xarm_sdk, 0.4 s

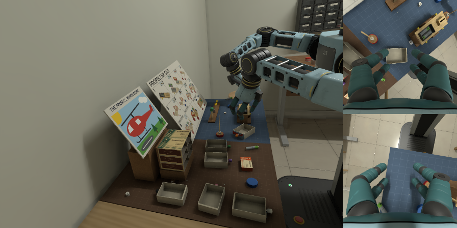R 389 -143 48, -46 -8 -88, -18 98 0, 52, tips 19 -34 131, 19 34 131, -19 34 131, -19 -34 131. L 413 211 110, 16 -38 -91, -61 -77 21, 45, tips 19 31 131, 19 -30 131, -19 -30 131, -19 31 131. Base. Camera 405 947 450, 35 -84 -41, -94 -32 -14
right.set_servo_cartesian([388.9, -143.2, 47.6, 179.9, -27.9, -169.7])
right.set_gripper_position(397)
right.move_thumb(18.6, -34.0, 131.1)
right.move_index(18.6, 34.3, 131.1)
right.move_middle(-18.6, 34.3, 131.1)
right.move_ring(-18.6, -34.3, 131.1)
left.set_servo_cartesian([413.1, 210.6, 109.5, 167.2, -20.6, -33.8])
left.set_gripper_position(342)
left.move_thumb(18.6, 30.7, 131.2)
left.move_index(18.6, -30.5, 131.2)
left.move_middle(-18.6, -30.4, 131.3)
left.move_ring(-18.6, 30.5, 131.2)
base.move(0.0, 0.0, 0.0)

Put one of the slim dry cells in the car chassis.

right.set_servo_cartesian([418.5, -150.8, 54.2, 179.9, -21.1, -151.8])
right.set_gripper_position(394)
right.move_thumb(18.6, -33.6, 131.5)
right.move_index(18.6, 33.8, 130.6)
right.move_middle(-18.6, 33.8, 130.6)
right.move_ring(-18.6, -33.8, 130.6)
left.set_servo_cartesian([413.1, 210.8, 109.5, 167.1, -20.6, -33.8])
left.move_thumb(18.6, 30.3, 130.9)
left.move_index(18.6, -30.5, 131.3)
left.move_middle(-18.6, -30.5, 131.3)
left.move_ring(-18.6, 30.6, 131.3)
base.move(-0.1, 0.1, 0.0)
